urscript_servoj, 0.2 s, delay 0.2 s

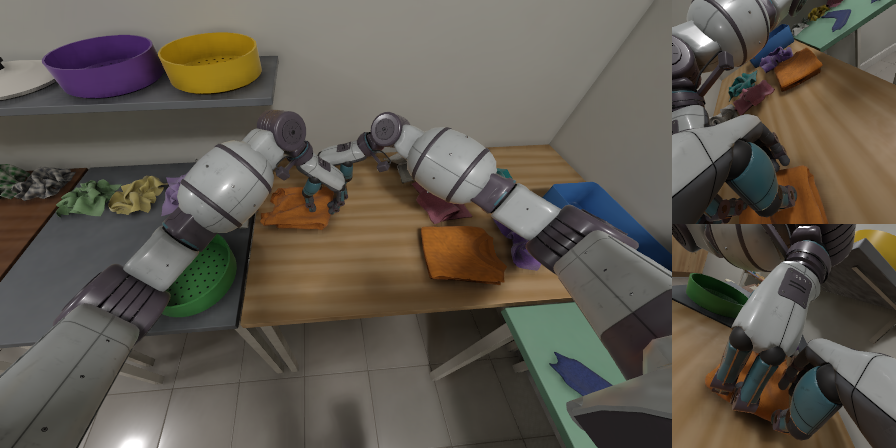R joints 70 41 -48 88 89 -56 -42, 785 -142 60, 9 20 -98, 39 89 22, 33, tips 22 31 153, 30 85 154, 6 85 154. L joints 76 13 -53 86 66 -87 -41, 699 -105 64, 3 16 -99, 11 98 16, 34, tips 22 -31 153, 30 -85 155, 6 -85 155. Torso joints 464. Base. Head -14 51. Camera 198 -19 617, 61 -15 -78, -24 -97 0
servoj([1.2300, 0.7227, -0.8424, 1.5284, 1.5481, -0.9834, -0.7328]) # right
rq_move(184) # right
set_thumb([0.022, 0.031, 0.153]) # right
set_index([0.030, 0.085, 0.154]) # right
set_middle([0.006, 0.085, 0.154]) # right
servoj([1.3241, 0.2335, -0.9228, 1.5003, 1.1561, -1.5191, -0.7197]) # left
rq_move(183) # left
set_thumb([0.022, -0.031, 0.153]) # left
set_index([0.030, -0.085, 0.155]) # left
set_middle([0.006, -0.085, 0.155]) # left
set_torso([0.464])
set_base([0.000, 0.000, 0.0000])
set_head([-0.2469, 0.8939])

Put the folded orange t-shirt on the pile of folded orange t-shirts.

servoj([1.1396, 0.6490, -0.6735, 1.5273, 1.4473, -1.0908, -0.7427]) # right
rq_move(183) # right
servoj([1.3226, 0.2337, -0.9231, 1.4993, 1.1560, -1.5181, -0.7208]) # left
rq_move(182) # left
